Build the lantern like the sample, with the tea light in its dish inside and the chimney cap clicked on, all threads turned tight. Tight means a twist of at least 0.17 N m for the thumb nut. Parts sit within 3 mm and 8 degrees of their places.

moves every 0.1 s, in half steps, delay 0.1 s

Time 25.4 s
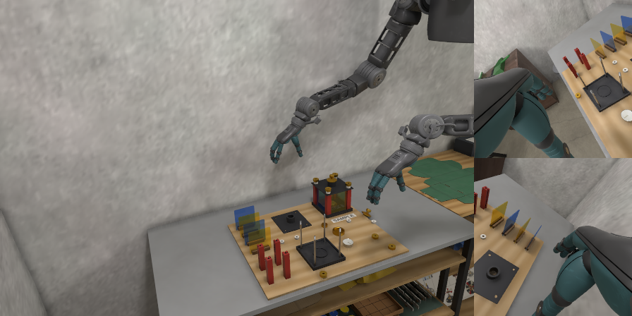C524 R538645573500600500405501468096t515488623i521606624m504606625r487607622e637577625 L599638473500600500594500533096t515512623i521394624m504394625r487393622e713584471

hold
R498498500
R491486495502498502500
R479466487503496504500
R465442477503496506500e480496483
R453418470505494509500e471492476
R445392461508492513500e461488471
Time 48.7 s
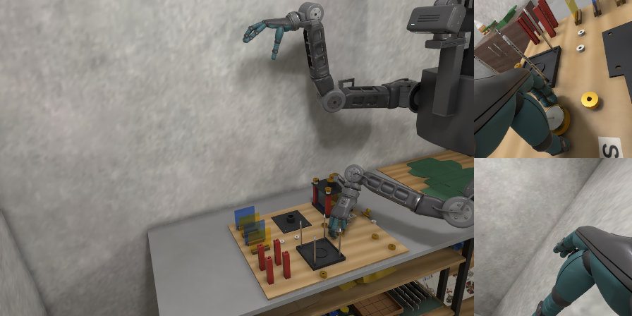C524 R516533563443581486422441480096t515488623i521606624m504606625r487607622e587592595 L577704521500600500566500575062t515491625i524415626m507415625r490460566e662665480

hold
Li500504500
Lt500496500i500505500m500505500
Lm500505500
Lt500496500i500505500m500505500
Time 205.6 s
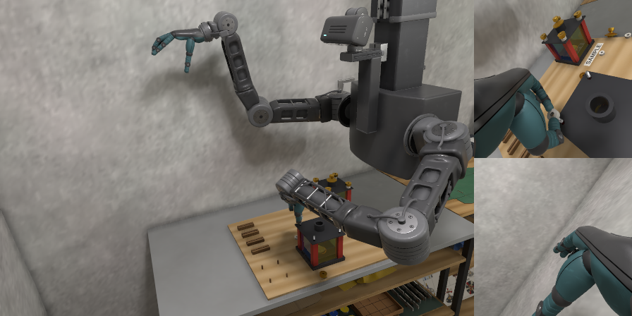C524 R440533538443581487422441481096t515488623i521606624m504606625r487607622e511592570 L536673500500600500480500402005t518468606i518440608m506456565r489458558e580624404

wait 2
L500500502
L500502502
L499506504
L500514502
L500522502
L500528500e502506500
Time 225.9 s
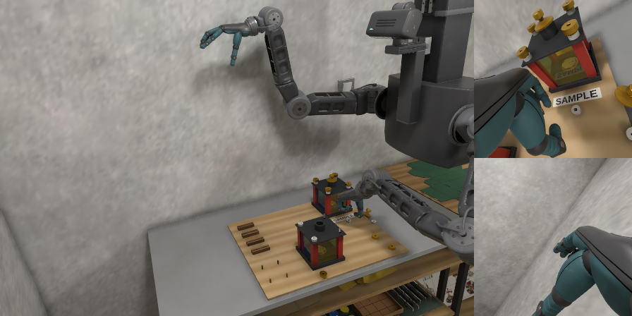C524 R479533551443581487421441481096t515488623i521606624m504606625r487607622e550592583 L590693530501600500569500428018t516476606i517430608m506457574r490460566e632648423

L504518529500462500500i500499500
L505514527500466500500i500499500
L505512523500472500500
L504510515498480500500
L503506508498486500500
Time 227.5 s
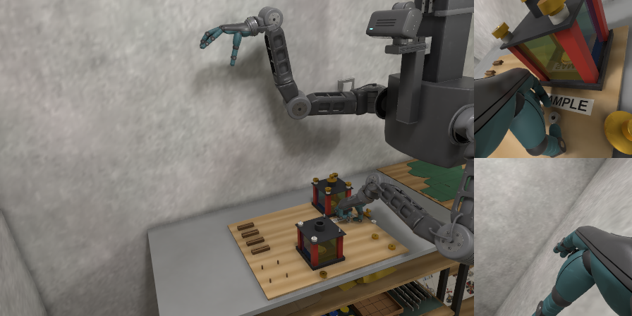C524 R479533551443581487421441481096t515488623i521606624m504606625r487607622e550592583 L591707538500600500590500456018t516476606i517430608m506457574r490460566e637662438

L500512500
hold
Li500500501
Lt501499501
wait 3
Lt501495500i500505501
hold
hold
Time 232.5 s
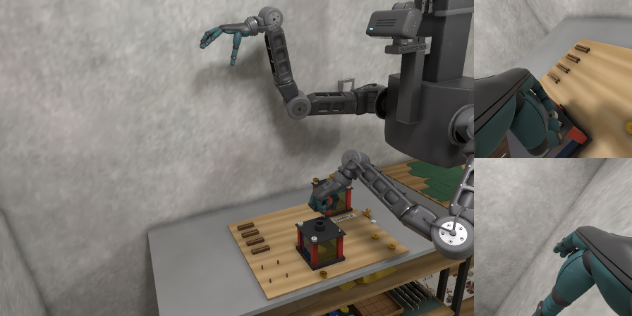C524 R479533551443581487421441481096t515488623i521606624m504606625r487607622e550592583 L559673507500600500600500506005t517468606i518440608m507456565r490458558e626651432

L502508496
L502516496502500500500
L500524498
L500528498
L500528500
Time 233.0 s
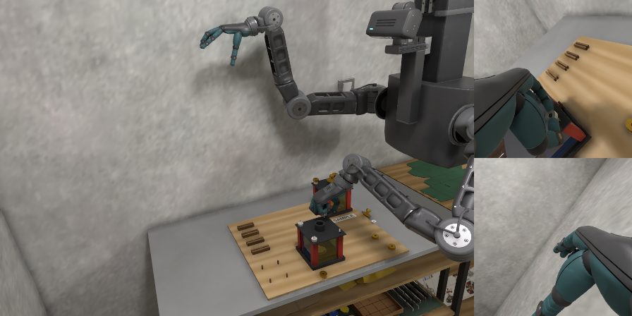C524 R479533551443581487421441481096t515488623i521606624m504606625r487607622e550592583 L559677506500600501600500506005t517468606i518440608m507456565r490458558e629652431

L500522500
L500514500i501504498
Lt500499500i500501500
Lt500501500i500499500
Lt500504501i500497500
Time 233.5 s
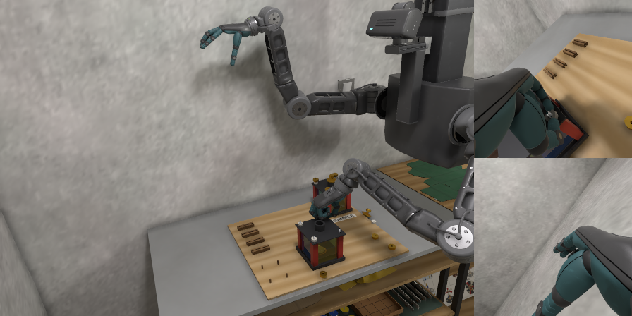C524 R479533551443581487421441481096t515488623i521606624m504606625r487607622e550592583 L559680506499600501600501506005t517468606i518440607m507456565r490458558e630653431

Lt499506501i499495500
Lt499512501i498486500m500501504r500501504
Lt499512501i498486500m500500506r500501505
Lt499512501i498487500m500501507r500502506
Lt500508500i499492500r500501504
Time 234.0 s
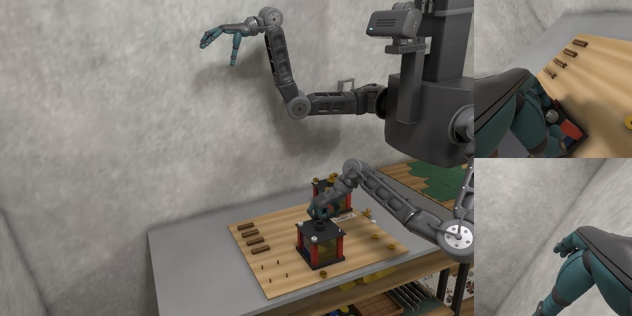C524 R479533551443581487421441481096t515488623i521606624m504606625r487607622e550592583 L559681506499600501600500506023t516480607i517427607m507456570r490459562e630653431

Lt500499499i499495501m500500503r500501503
Lt500495499r500500502
Li499500502
hold
Li500501502
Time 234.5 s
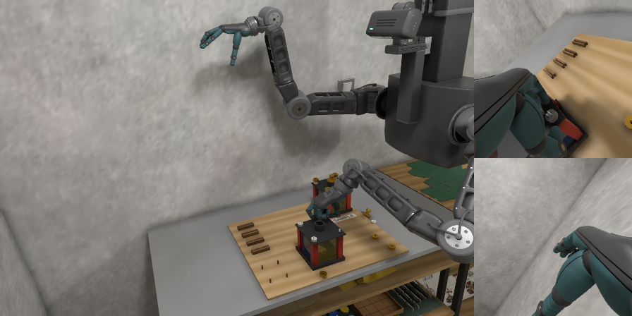C524 R479533551443581487421441481096t515488623i521606624m504606625r487607622e550592583 L559681506499600501600501506025t516479606i516423607m507456574r490460566e630653431

Li500502502
hold
Li500502502
Li500502501
Li500502501
Li500502501
Li500502501
Li500502501
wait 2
L504494501
L504480501i500501500
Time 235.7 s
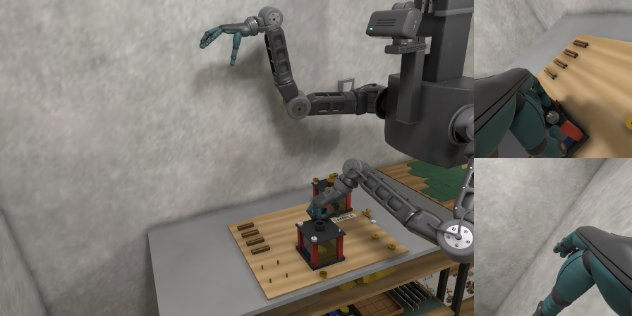C524 R479533551443581487422441481096t515488623i521606624m504606625r487607622e550592583 L559680506499600501600501506022t516479606i517428608m507456574r490460566e630653431

L502460500500502498500
L504448502500506500500i500499499
L507452505500514500500e483478490
L513466506498522500500e492480485
L517484506498530500500e505486480
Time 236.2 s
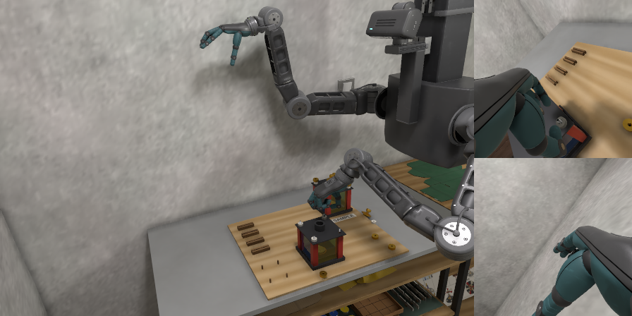C524 R479533551443581487421441481096t515488623i521606624m504606625r487607622e550592583 L561670507500600501600500499022t516479606i517428608m507456574r490460566e627650430

L521500509500534500500e515492476
L523510511500538500500e517492474
L523512511500538500500e517492474
L523514511500538498500
L523514511500538498500i500501499
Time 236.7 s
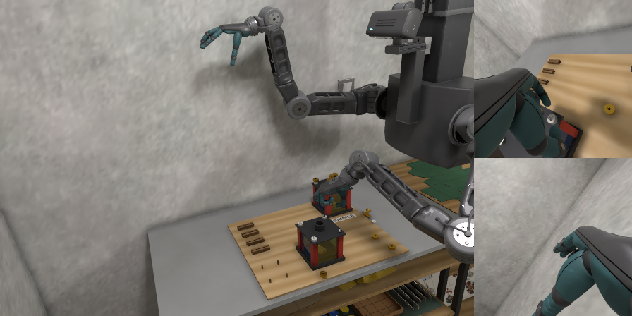C524 R479533551443581487421441481096t515488623i521606624m504606625r487607622e550592583 L566671510500600500595500467022t516479606i517427608m507456574r490460566e630648424

L523512511502540500500t500499500i500501500
L523512509502538500500
L523514509500538500500
L523514511500538500500i500501500
L523514511500538500500i500501500
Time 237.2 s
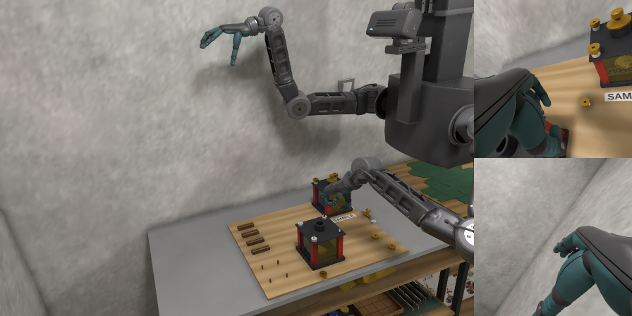C524 R479533551443581487421441481096t515488623i521606624m504606625r487607622e550592583 L572674512500600500577500437021t516478606i517428608m507456574r490460566e634645420

L523512511500538500500i500500499
L523512511500538500500i500499500
L525514511500538498500t501500500i500499500
L523514511500538498500
L523512511500540500500
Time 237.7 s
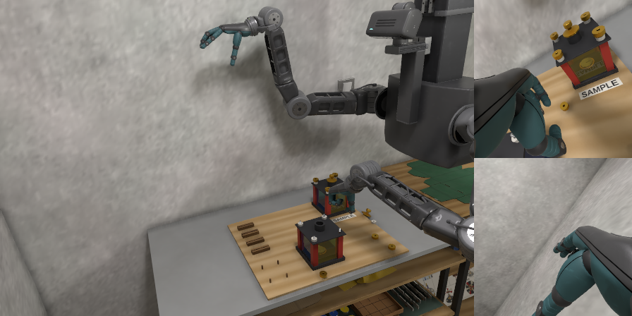C524 R479533551443581487421441481096t515488623i521606624m504606625r487607622e550592583 L579678516500600500551500414020t517478606i517428607m507456574r490460566e634643417

L523512511500540500500i500501500
L523514511500538500500
L523512511500538500500
L523512511500538500500
L523512511500538500500
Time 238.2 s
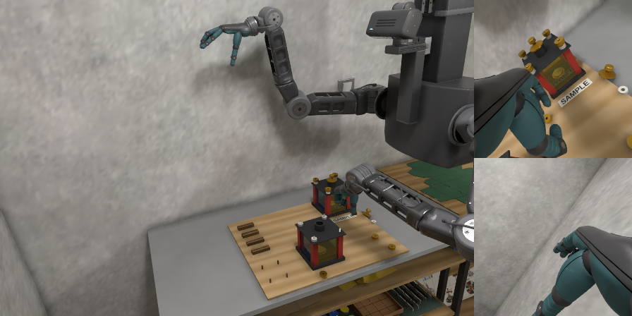C524 R479533551443581487421441481096t515488623i521606624m504606625r487607622e550592583 L584681519500600500517500402020t517478606i517429607m507456574r490460566e632642418

L523514509500538500500
L525514509500538498500
L523514511500538498500
L523512511500538500500
L523512511500538500500
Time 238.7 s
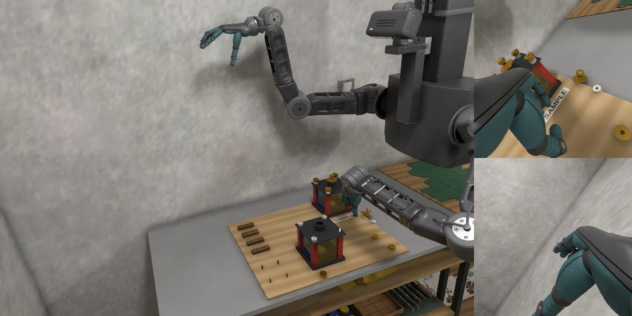C524 R479533551443581487421441481096t515488623i521606624m504606625r487607622e550592583 L590684521500600500483500402020t517478606i517429607m507456574r490460566e628642421

L523512511500538500500t500499500
L523514511500540500500
L523514511500540500500
L523512511500538500500
L523512511500538500500
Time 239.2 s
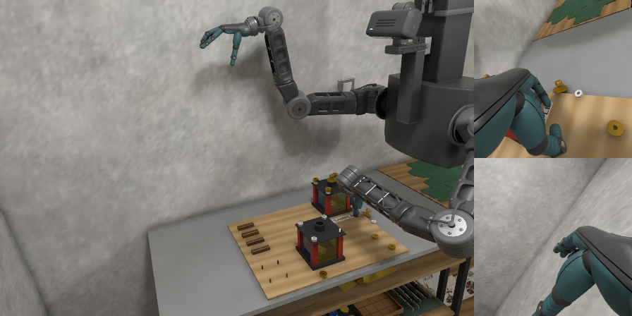C524 R479533551443581487421441481096t515488623i521606624m504606625r487607622e550592583 L597688524500600500449500414019t517477606i517429607m507456574r490460566e623643426

L525514511498538500500e475496525
L523512511498538500500
L523512511500538500500
L523514511500538500500t500497499i500503499m500500499r500500499
L523514511500538500500t500500501i500501500m500500501r500500501
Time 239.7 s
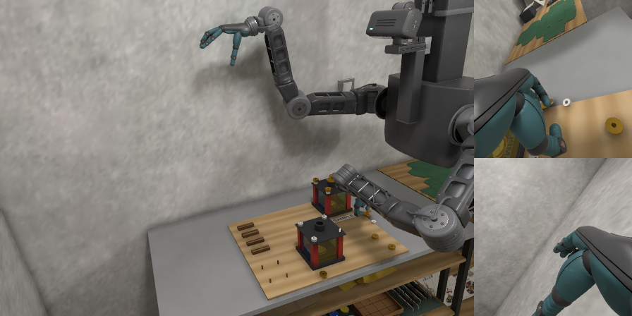C524 R479533551443581487421441481096t515488623i521606624m504606625r487607622e550592583 L603691527500600500423500437019t517477606i517429607m507456574r490460566e617643433

L523512511500538500500
L523512511500538500500t500501501m500500501r500500501
L523512511500538500500
L525512511500538500500
L525512511498538500500
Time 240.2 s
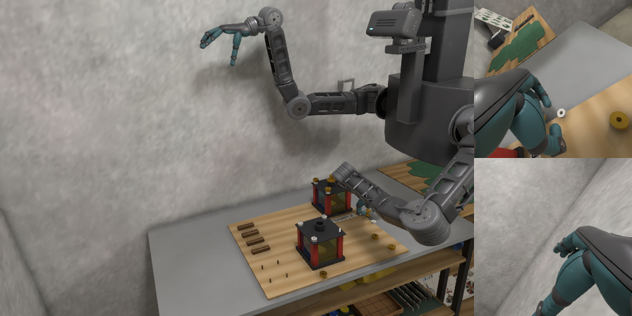C524 R479533551443581487421441481096t515488623i521606624m504606625r487607622e550592583 L609694530500600500406500467018t517476607i517430607m507456575r490460567e612644441

L523514511498538500500
L519512509500534500500
L517510508500528500500
L513506506500520500500
L508504503500514500500
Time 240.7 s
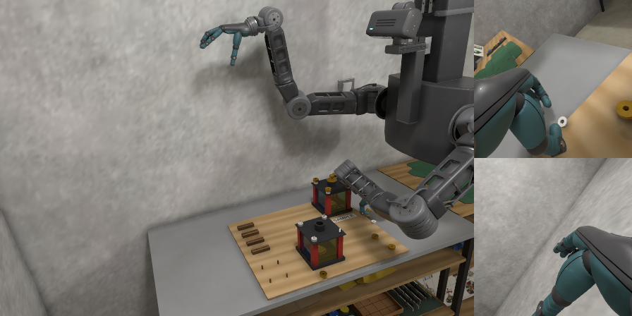C524 R479533551443581487421441481096t515488623i521606624m504606625r487607622e550592583 L614698533500600499400500497018t517476607i517430607m507456575r490460567e608644450

L504502501
hold
L500500500500500500500
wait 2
L498508500
L498518500
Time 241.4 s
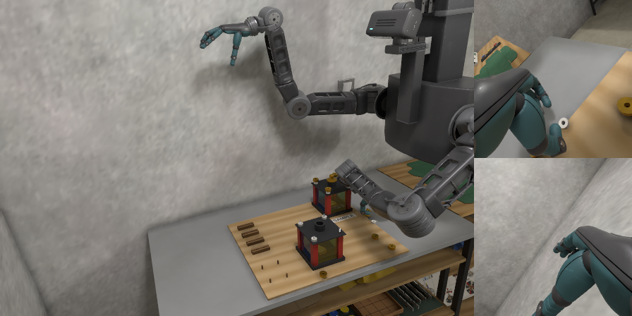C524 R479533551443581487421441481096t515488623i521606624m504606625r487607622e550592583 L615698533500600499400500501018t517476607i517430607m507456575r490460567e608644452

L498530500
L496538499502500500500
L498540500
L498534500
L500522502
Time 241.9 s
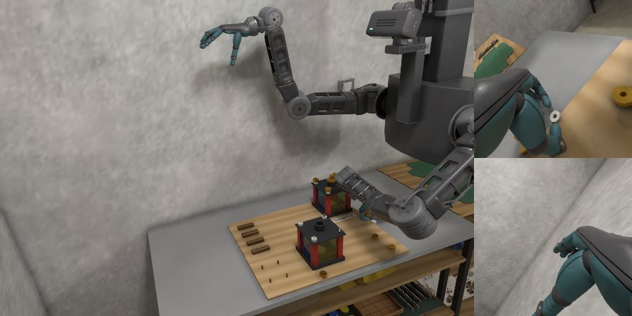C524 R479533551443581487421441481096t515488623i521606624m504606625r487607622e550592583 L614706533500600500400500501018t517476607i517430607m507456575r490460567e609647452

L500512500
Lt500499500
hold
hold
Lt500495500i500505500
hold
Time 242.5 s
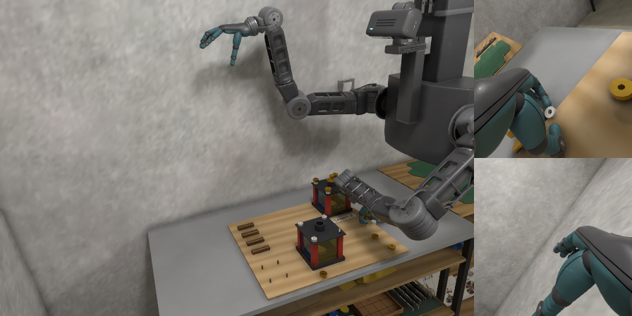C524 R479533551443581487421441481096t515488623i521606624m504606625r487607622e550592583 L614709533500600500400500501017t517476606i517430607m507456575r490460567e610647453

Li501505500
Li501505500
Li501505500
Lt500503501i500505500
Li500505500
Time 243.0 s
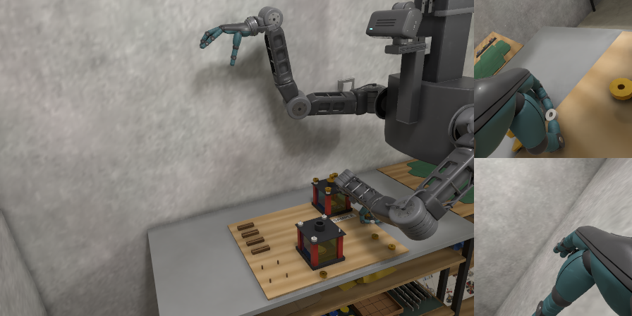C524 R479533551443581487421441481096t515488623i521606624m504606625r487607622e550592583 L614709533500600500400500501009t517471605i518439608m507456575r490460567e610647453

Li500505500
L500502500i500505500
Lt500501501i500501500
Lt500498500i500502498m500500498r500500498
Lt500497500m500500497r500500497
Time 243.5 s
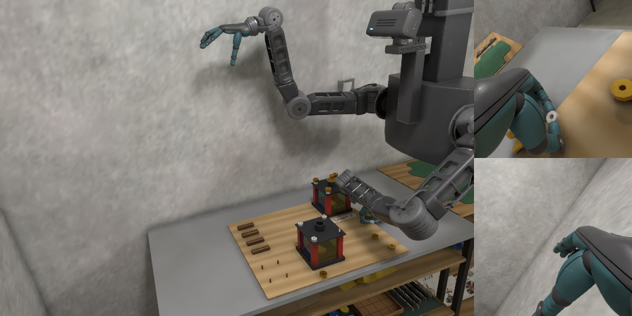C524 R479533551443581487421441481096t515488623i521606624m504606625r487607622e550592583 L614709533500600500400500501009t517473605i518443608m507456575r490460567e610648453

Li501503498m500500497r500500497
Li501504498m500500497r500500497
Lm500500497r500500497
Lm500500497r500500497
hold
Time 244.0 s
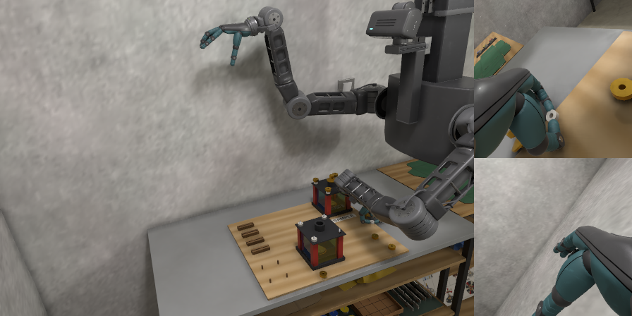C524 R479533551443581487421441481096t515488623i521606624m504606625r487607622e550592583 L614709533500600500400500501007t517471605i519442608m507456570r490460562e610648453

L500496498m500500497r500499498
L500484498
L497464496
L489446491500498500500t501498499i501505498m500500498r500499498e486476486
L477438479500496500500
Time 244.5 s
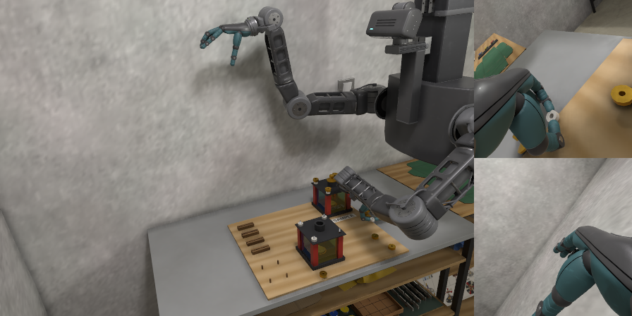C524 R479533551443581487421441481096t515488623i521606624m504606625r487607622e550592583 L613704533500600500400500501007t517471606i519443608m507456566r490459559e609646452

L464434463500494500500
L450438449500492500500
L438446437498490498500
L430454430498490498500
L428456430500490500500
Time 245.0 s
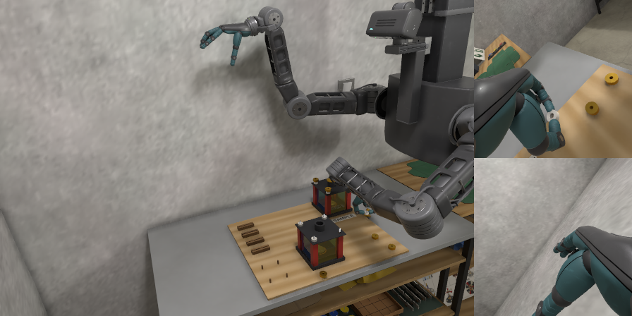C524 R479533551443581487422441481096t515488623i521606624m504606625r487607622e550592583 L601688520500600500400500494006t518470606i519443608m507456565r490458558e607638442

L429456428500488500500e502456454
L429456428500488500500e494436455
L427456428498488500500e495438461
L427456428498490500500e496440467
L430460430500490500500e498442471
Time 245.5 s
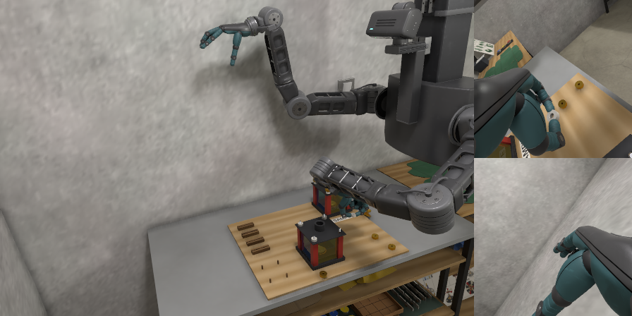C524 R479533551443581487422441481096t515488623i521606624m504606625r487607622e550592583 L583676501500600500401500484006t518470606i519443608m507456565r490458558e608625430

L434466435500490502500e499454480
L443478444500490502500e502472486
L457494458500492500500
L473508472
L486516486
